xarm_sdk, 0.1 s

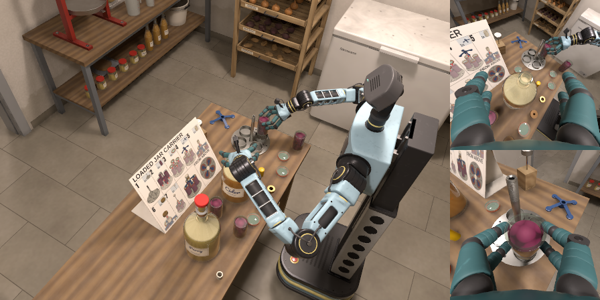R 510 -168 885, 68 44 -59, 54 -84 0, 47, tips 19 -31 130, 19 32 131, -19 32 131, -19 -31 131. L 474 250 1099, 33 -73 -60, -81 -54 20, 112, tips 19 66 131, 19 -66 131, -19 -66 131, -19 66 131. Base. Camera 161 1125 2198, 26 -60 -76, -90 -43 4
right.set_servo_cartesian([509.8, -167.7, 885.3, 179.8, -53.5, 33.0])
right.set_gripper_position(358)
right.move_thumb(18.9, -31.0, 130.2)
right.move_index(18.6, 32.2, 131.1)
right.move_middle(-18.6, 31.8, 130.9)
right.move_ring(-18.6, -31.0, 130.9)
left.set_servo_cartesian([474.4, 250.3, 1099.0, 161.3, -50.5, -41.5])
left.set_gripper_position(850)
left.move_thumb(18.6, 66.1, 131.0)
left.move_index(18.6, -66.2, 131.0)
left.move_middle(-18.6, -66.2, 131.0)
left.move_ring(-18.6, 66.2, 131.0)
base.move(0.0, 0.0, 0.0)

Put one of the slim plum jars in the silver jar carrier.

right.set_servo_cartesian([507.7, -167.0, 881.8, 179.9, -53.5, 33.1])
right.set_gripper_position(245)
right.move_thumb(18.6, -2.7, 120.7)
right.move_index(18.6, -10.3, 112.2)
right.move_middle(-18.6, -10.2, 112.3)
right.move_ring(-18.6, 10.8, 112.3)
left.set_servo_cartesian([474.2, 250.3, 1099.1, 161.3, -50.6, -41.6])
